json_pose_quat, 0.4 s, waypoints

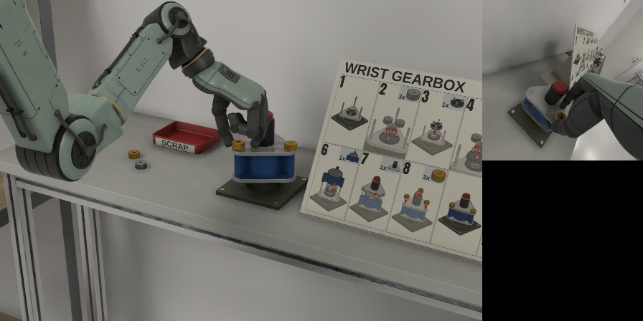R 652 37 119, 10 2 -99, 46 -89 3, 18, tips 20 28 149, 20 78 150, 8 52 90, -13 49 80. Camera -400 -909 708, 68 61 -41, 67 -74 0
{"arm": {"position": [0.652, 0.037, 0.119], "rotation": [0.001, 0.970, 0.235, 0.053], "gripper": 0.018, "thumb": [0.020, 0.028, 0.149], "index": [0.020, 0.078, 0.150], "middle": [0.008, 0.052, 0.090], "ring": [-0.013, 0.049, 0.080]}}

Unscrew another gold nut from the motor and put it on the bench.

{"arm": {"position": [0.642, 0.020, 0.120], "rotation": [0.002, 0.970, 0.235, 0.055], "gripper": 0.007, "thumb": [0.019, 0.033, 0.148], "index": [0.020, 0.081, 0.150], "middle": [0.008, 0.052, 0.089], "ring": [-0.013, 0.049, 0.079]}}
